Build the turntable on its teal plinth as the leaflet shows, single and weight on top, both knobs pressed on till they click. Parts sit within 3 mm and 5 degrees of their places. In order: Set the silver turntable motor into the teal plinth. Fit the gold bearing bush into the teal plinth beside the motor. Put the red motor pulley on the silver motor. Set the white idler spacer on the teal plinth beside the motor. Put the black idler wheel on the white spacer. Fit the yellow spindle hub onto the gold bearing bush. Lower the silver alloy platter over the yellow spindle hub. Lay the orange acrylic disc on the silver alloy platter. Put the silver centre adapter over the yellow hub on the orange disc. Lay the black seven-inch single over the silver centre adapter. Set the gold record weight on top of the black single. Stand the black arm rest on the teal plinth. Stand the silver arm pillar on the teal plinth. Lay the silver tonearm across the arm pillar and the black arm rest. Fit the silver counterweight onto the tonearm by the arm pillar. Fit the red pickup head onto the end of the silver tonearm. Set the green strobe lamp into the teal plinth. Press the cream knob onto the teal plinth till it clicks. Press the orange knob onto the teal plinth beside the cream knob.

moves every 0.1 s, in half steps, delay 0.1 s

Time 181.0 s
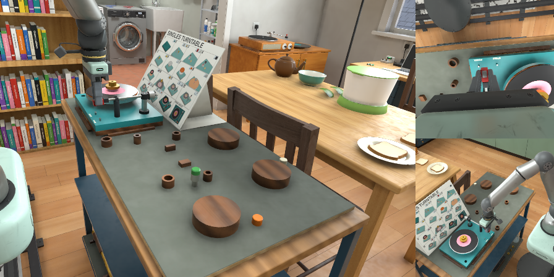C527 R423591469500600500447500585015e412475400

hold
hold
R500500500500500500511
hold
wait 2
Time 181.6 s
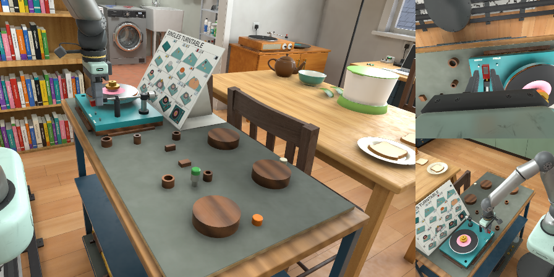C527 R423591469500600500447500585026e412475400

hold
hold
hold
hold
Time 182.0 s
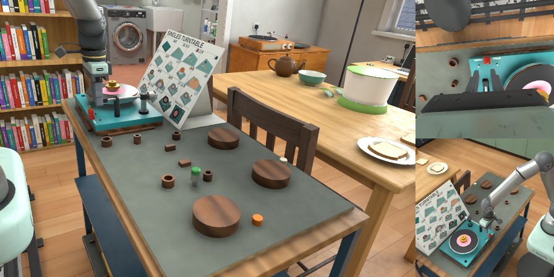C527 R423591469500600500447500585026e412475400

hold
R500482500
R500464500
R500450500501504497500
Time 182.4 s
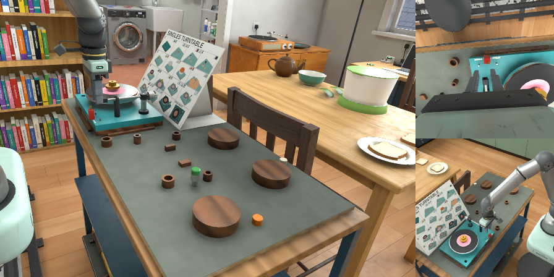C527 R423587469500600500447500585026e411474398

R499448503502514495500
R498462505503534488500
R498484510505552481500
R497496512507562475500
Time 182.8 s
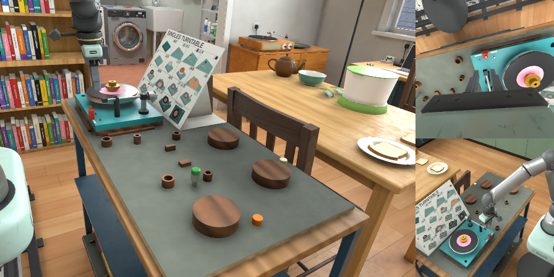C527 R423579471510600501470502595026e406472394

R494500511506564473500
R490510511503566472500
R488520514499566472503
R487524514494566472500
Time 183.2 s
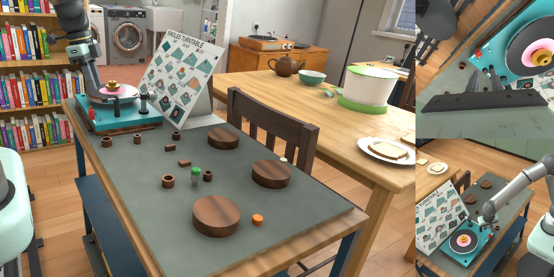C527 R421581473529595494519501598029e401475402

R486524513491566473500
R484524509487566475500
R485524504484566478500
R486524502483564481500
